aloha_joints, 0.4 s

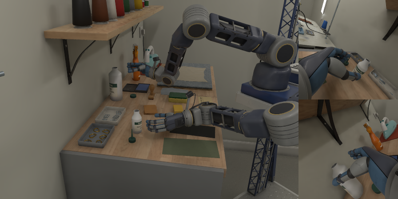R joints 23 67 -35 109 25 -68 112, 591 -650 169, 88 -48 -2, -48 -88 4, 81, tips 13 -10 103, 18 89 104, 3 90 105, -11 90 102. L joints 5 105 69 101 164 76 -172, 701 -287 73, 47 -86 -18, -88 -47 -1, 57, tips 13 -5 105, 18 -74 105, 3 -75 105, -10 -75 102. Torso joints 636. Camera 1215 434 542, -52 -76 -40, -83 56 0
[0.087, 1.838, 1.203, 1.765, 2.865, 1.330, -2.994, 0.71, 0.013, -0.005, 0.105, 0.018, -0.074, 0.105, 0.003, -0.075, 0.105, -0.010, -0.075, 0.102, 0.398, 1.161, -0.606, 1.903, 0.436, -1.195, 1.960, 1.00, 0.013, -0.010, 0.103, 0.018, 0.089, 0.104, 0.003, 0.090, 0.105, -0.011, 0.090, 0.102, 0.636]

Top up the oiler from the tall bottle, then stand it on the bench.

[0.057, 1.876, 1.225, 1.724, 2.863, 1.366, -2.994, 0.71, 0.013, -0.004, 0.105, 0.018, -0.074, 0.105, 0.003, -0.074, 0.105, -0.011, -0.075, 0.102, 0.427, 1.201, -0.573, 1.858, 0.450, -1.245, 2.017, 1.00, 0.013, -0.010, 0.103, 0.018, 0.089, 0.104, 0.003, 0.090, 0.105, -0.011, 0.090, 0.102, 0.637]
